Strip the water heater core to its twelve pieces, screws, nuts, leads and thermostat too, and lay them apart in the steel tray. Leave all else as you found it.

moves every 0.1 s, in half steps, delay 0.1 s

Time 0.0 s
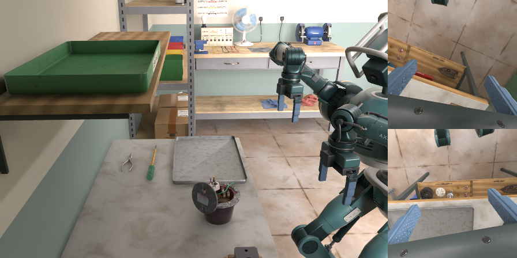C523 R585617552500600500520500402110e594574626 L597637457500600499519500402110e654594410

hold
R500496500 L500496500
R500484500e500484500 L500482500e500484500
R500466500e500466500 L500466500e500466500
R500454500e500456500 L500454500e500456500
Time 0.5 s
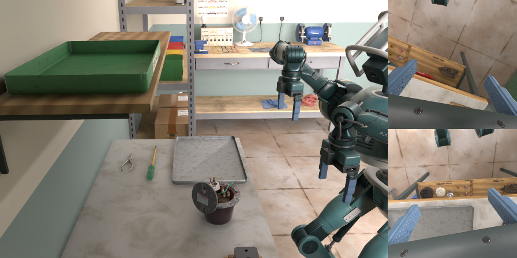C523 R585613552500600500520500402110e594570626 L597632457500600499520500402110e654590410

R500448500e502454500 L500448500e500454500
R500450500e502456500 L500450500e500456500
R500458500e500460500 L500460500e500460500
R500464500e500462500 L500464500e500462500
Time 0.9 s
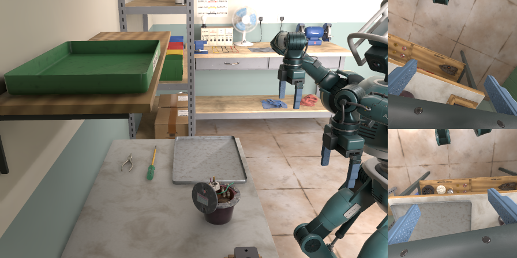C523 R585604552500600500520500402110e594563626 L597623457499600499520500402110e654583410

R500466500e500462500 L500466500e500462500
R500462500e500462500 L500462500e500462500
R500466500e498464500 L500468500e500464500
R500480500e497472503 L500480500e501472498
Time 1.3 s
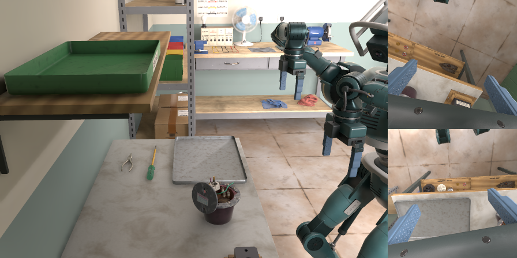C523 R585595552500600500520500402110e594554626 L597615457499600499519500402110e654574410

hold
hold
hold
hold
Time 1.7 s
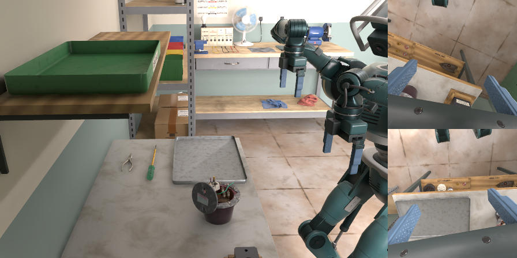C523 R585594552501600500520500402110e594551626 L597613457500600499520500402110e654571410

hold
B502501499
L500500500 B507506497
B515512494
B523519490
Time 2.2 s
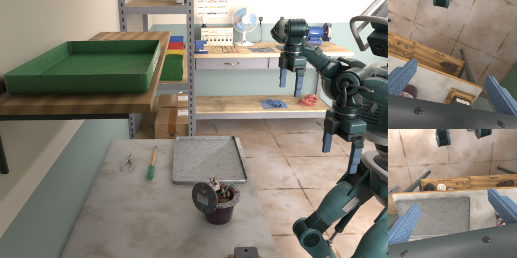C523 R585594551500600500519500402110e593551625 L596613456499600499519499402110e652571408

B530524487
B535528485
B539530483
B542532482
